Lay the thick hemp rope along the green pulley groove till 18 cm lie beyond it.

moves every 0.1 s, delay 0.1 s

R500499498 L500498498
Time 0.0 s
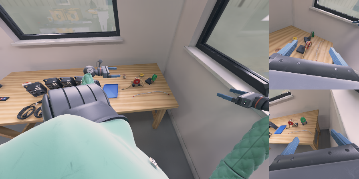C547 R640607347467542585594505535110e596668231 L463616413589528536538497408110e402672291

hold
L500498499501500500500
L500499499502500501500
R499498499 L500499499503501502500
L500499500504501503500
L500499501506501503500
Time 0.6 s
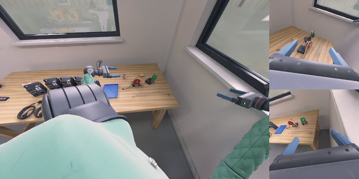C547 R640607347467542585594505534110e596668231 L463616413589529536538500407110e402672291

L500499501507502504500e494496505
L500499501508502505500
L500499501509503506500
L500499502510503507500e491495506
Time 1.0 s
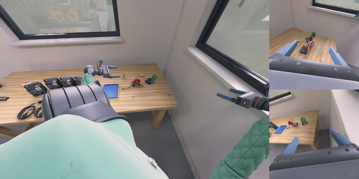C547 R640607347467542585594505534110e596668231 L464617414588530537535511407110e400671291

L500499502511503507500
L500500502512504508500e490494506
L501500503513504509500
L501500504515505510500e488493507
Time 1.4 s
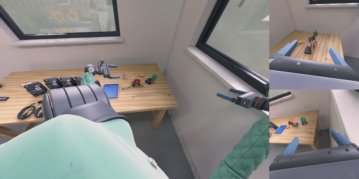C547 R640607347467542585594505534110e596668231 L464617416587533537529528408110e396669292

L501501504516505510500e488492507
L500501504516506511500e487491507
L500501504517506511500e488492508
L501500504518507512500e487491509
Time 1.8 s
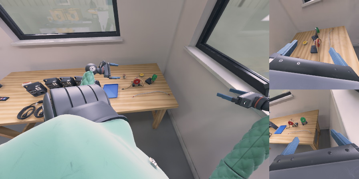C547 R640607347467542585594505534110e596668231 L464618418584538539516551415110e391666294

L502502504518508513500e487490509
L502501504520509514500e486488509
L501502505521509514500e486489509
R500499498 L501502505521510515500e486489510
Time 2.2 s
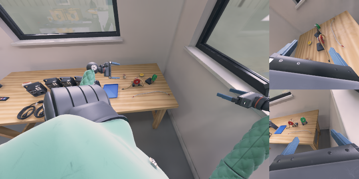C547 R640607347467542585594505534110e596668231 L465620420581542540496573432110e386662297

L502502505521510516500e486487511
L502502505522511517500e486486511
L502503505523512517500e485487511
L502502505523513517500e485486512
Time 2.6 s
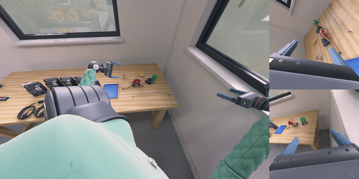C547 R640607347467542585594505534110e596668230 L466621423577548542469586459110e380657299

L502503505523514517500
L503503505523515518500
L503504504523515519500
L503503504524515519500
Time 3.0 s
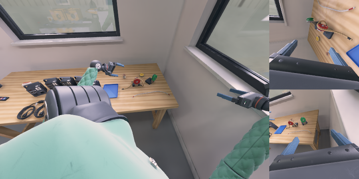C547 R640607347467542585594505534110e596668231 L467623426573552543443582497110e373651303

L503504504524516519500
L504504504523518520500
L504504504523518520500e487482515
L504505504524519521500e489483514
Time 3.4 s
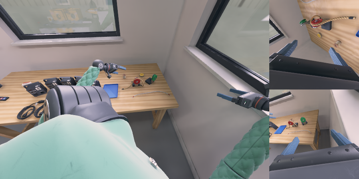C547 R640607347467542585594505534110e596668231 L468625428569557545427558537110e367644307

L504505504524520521500e489484513
L504505503524521521500e488481515
L504506502523521520500e489482514
L505505502523521521500e489481515
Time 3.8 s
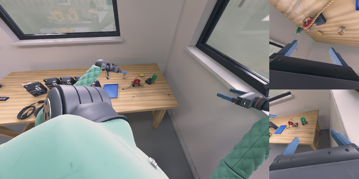C547 R640607347467542585594505534110e596668230 L470629430564561546432517571110e362637311

L505505503523521521500e490481516
L505506502523522521500e491481516
L505507501522523522500e491482515
L505506501522523521500e493481516
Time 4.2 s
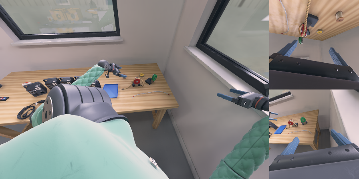C547 R640607347467542585594505534110e597668230 L472632432560565548459474587110e357629316

L506507501521523521500e493481516
L505507500521523521500e494482516
L505506499521523520500e494481516
L505507499520523520500e495482516
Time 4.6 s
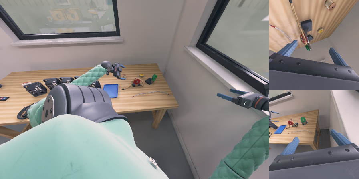C547 R640607347467542585594505534110e596668230 L475635433556567549501441581110e354621321

L506507499519523520500e496482517
L506507499518523519500e496482516
L505508498518523519500e498483516
L505508497517523519500e498483516
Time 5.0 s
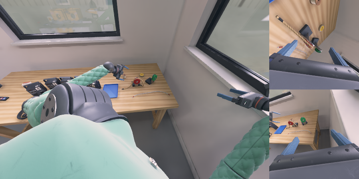C547 R640607347467542585594505534110e597668230 L477639433553569549544428554110e351614326

L505507497517523518500e499484516
L505507497516522517500e499485515
L505507497515521516500e499485515
L505507497515521516500e500485515
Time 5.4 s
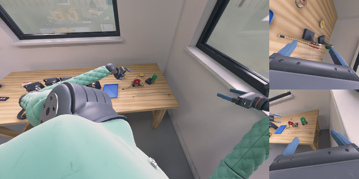C547 R640607347467542585594505534110e596668230 L479643433551571549574435517110e350607330

L505507496515521516500e500485515
L504507496514520515500e501486515
L504507496513519514500e501487514
L504506496512519514500e502487515
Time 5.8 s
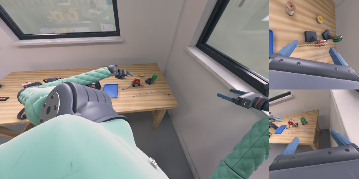C547 R640607347467542585594505534110e596668230 L481647432549572549587454480110e349602334

L504506496511517513500e502488514
L504506496511517512500e502488514
L503506495511516511500e502489512
L503505495510515511500e502490512
